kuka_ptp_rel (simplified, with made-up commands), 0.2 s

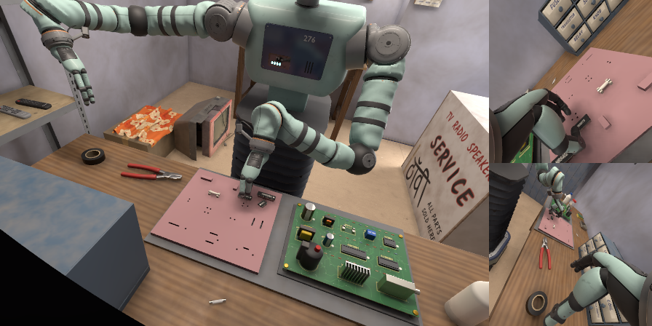R joints 2 80 18 88 144 -102 -31, 400 -500 201, -1 0 -100, 51 86 0, 81, tips 13 -10 103, 18 89 104, 3 90 105. L joints 39 12 -54 112 44 -129 112, 413 -14 45, 0 0 -100, -100 -3 0, 13, tips 14 -21 90, 14 -57 91, 5 -36 62. Torso joints 222. Camera 888 86 525, -76 -18 -62, -32 94 11

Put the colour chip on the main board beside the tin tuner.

L: PTP_REL {A1 0.01, A2 0.03, A3 -0.07, A4 -0.10, A5 -0.10, A6 0.19, A7 -0.03}
L: GRIP(14.4)
L: SET_thumb({thumb_x 0.9, thumb_y -0.2, thumb_z 0.0})
